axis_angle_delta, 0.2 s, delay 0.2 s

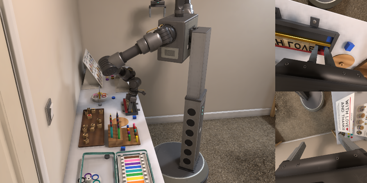R 342 -352 1389, 0 0 -100, 84 54 0, 110. L 298 275 814, 18 11 -98, -54 84 0, 22. Base. Camera -449 1698 1706, 39 -82 -42, -90 -43 -1

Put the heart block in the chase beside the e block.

right position: 0.0 0.0 0.0
left position: 0.0 0.2 0.2; rotation: 0.23 -0.69 0.69 0.1
base: 0.0 0.0 0.0
